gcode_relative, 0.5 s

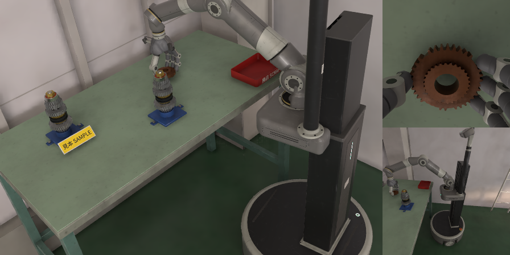R 735 -5 48, 0 -2 -100, -2 -100 2, 85, tips 0 -55 176, 30 46 178, 0 54 178, -30 44 178. Base. Camera -527 1307 1094, 52 -59 -61, -80 -59 -11

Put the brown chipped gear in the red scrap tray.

G91 G1 X-89.5 Y-58.7 Z23.3 A-0.4 B0.1 C-2.1 S70.4
M100 (thumb) 0.0 0.5 -1.1
